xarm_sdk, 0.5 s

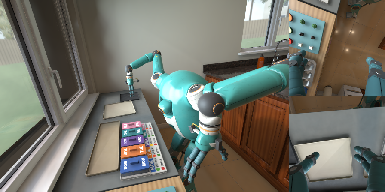R 250 -474 183, 0 1 -100, 23 97 1, 90, tips 0 -54 146, 12 52 147, -12 53 147. L 252 483 191, -1 2 -100, -100 -5 1, 126, tips 0 83 141, 12 -82 142, -12 -82 142. Base. Camera 551 765 604, -30 -89 -34, -93 35 -9
right.set_servo_cartesian([250.0, -474.0, 183.2, 179.7, -0.2, 166.6])
right.set_gripper_position(604)
right.move_thumb(0.0, -54.1, 145.5)
right.move_index(11.5, 52.4, 147.0)
right.move_middle(-11.5, 52.8, 146.6)
left.set_servo_cartesian([252.1, 483.1, 190.9, 179.7, 1.1, -87.3])
left.set_gripper_position(850)
left.move_thumb(0.0, 82.9, 140.8)
left.move_index(11.5, -82.4, 141.6)
left.move_middle(-11.5, -82.3, 141.8)
base.move(0.0, 0.0, 0.0)

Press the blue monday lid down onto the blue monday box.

finish()
